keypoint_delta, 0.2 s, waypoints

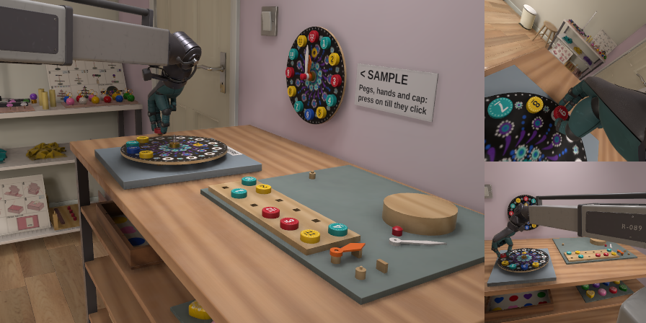R -208 276 1277, 1 100 0, -54 1 84, 23, tips 15 28 122, 24 66 123, 6 66 123, -8 29 64, -17 31 57. Base. Camera 350, 1 27 96, 100 -2 0

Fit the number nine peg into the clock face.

R497504497495499517513498493t501518494i499490498m500490496r500500499l500500501 B500500500
